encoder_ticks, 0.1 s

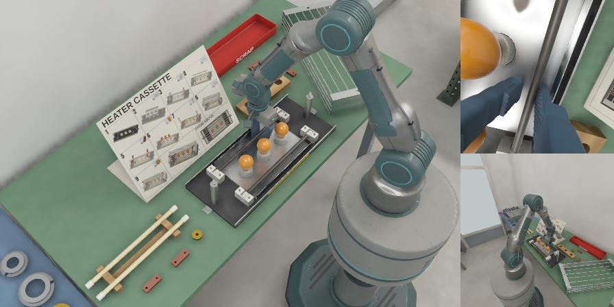R joints -10 30 121 0 29 99, 480 77 26, 0 0 -100, 100 1 0, 22. Torso joints 173. Base. Camera -171 858 1347, 41 -41 -82, -72 -69 -2
1936,2385,3424,2047,2383,3177,22,173,0,0,2048

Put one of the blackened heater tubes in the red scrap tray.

1937,2386,3425,2047,2379,3176,22,173,0,0,2048
